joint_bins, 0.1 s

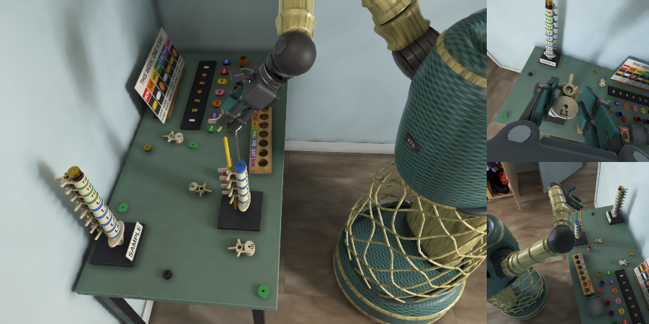R joints 146 31 56 121 -90 -76 103, 683 -105 441, 59 -25 -76, -38 -92 1, 43. Torso joints 568. Base. Camera 800 554 1063, -13 -63 -77, -96 28 -7

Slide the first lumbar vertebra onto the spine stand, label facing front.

127 128 127 128 128 129 128 74 128 128 128 128
